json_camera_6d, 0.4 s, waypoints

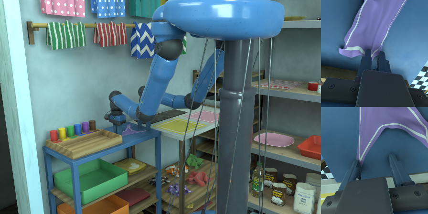R -102 127 1889, -2 98 21, -75 -15 64, 61. L -244 160 1762, 2 96 27, 76 16 -63, 16. Base. Camera 1323, -1 -97 -24
{"right": {"position": [-0.102, 0.127, 1.889], "rotation": [-0.662, 0.150, -0.734, -0.749, -0.153, 0.644], "gripper": 0.061}, "left": {"position": [-0.244, 0.160, 1.762], "rotation": [0.652, -0.219, 0.726, 0.758, 0.159, -0.633], "gripper": 0.016}, "base": [0.000, 0.000, 0.000]}

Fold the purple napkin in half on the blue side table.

{"right": {"position": [-0.089, 0.127, 1.890], "rotation": [-0.681, 0.146, -0.717, -0.732, -0.158, 0.663], "gripper": 0.066}, "left": {"position": [-0.238, 0.164, 1.752], "rotation": [0.680, -0.216, 0.700, 0.732, 0.155, -0.663], "gripper": 0.032}, "base": [0.000, 0.000, 0.000]}
